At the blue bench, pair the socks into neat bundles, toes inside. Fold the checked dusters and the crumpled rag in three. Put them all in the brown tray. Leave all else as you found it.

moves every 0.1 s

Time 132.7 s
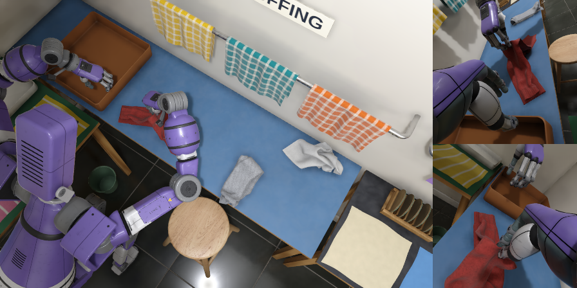C569 R441807400495600503420494560000t512537625i521549625m504554627r488547622e475794322 L388800422501600500401501512049t515485625i521421625m504422625r488422622e298775405

R489480503502498503500
R491480502502499503500
R491480502502499503500
R491479502503498503500
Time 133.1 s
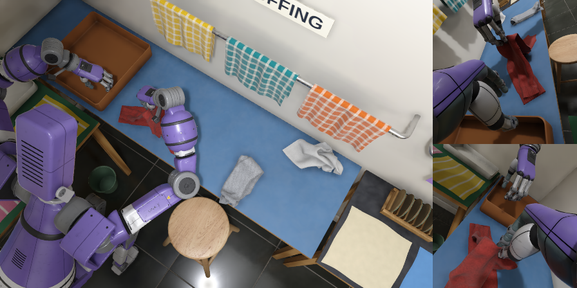C569 R437798401491599506419489558000t512537625i521549625m504554627r488547622e474790324 L388800422501600500401501512049t515485625i521421625m504422625r488422622e298775405

R492480502502498504500
R493482502502498503500
R495486502502499503500
R496490501
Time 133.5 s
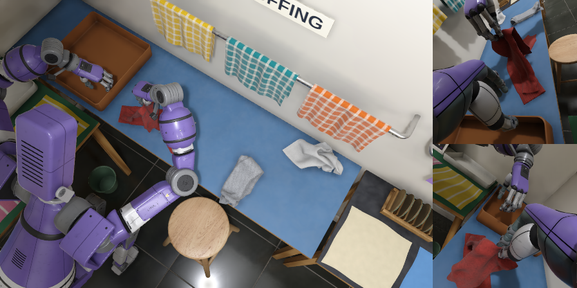C569 R434792402486599509419484556000t512537625i521549625m504554627r488547622e473788326 L388800422501600500401501512049t515485625i521421625m504422625r488422622e298775405

R498494500
R499498500
hold
hold
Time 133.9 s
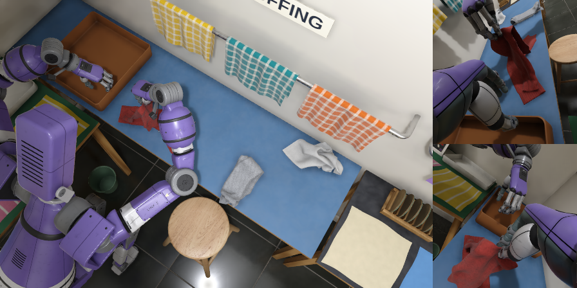C569 R434791402486599509419483556000t512537625i521549625m504554627r488547622e472787326 L388800422501600500401501512049t515485625i521421625m504422625r488422622e298775405

hold
hold
hold
hold
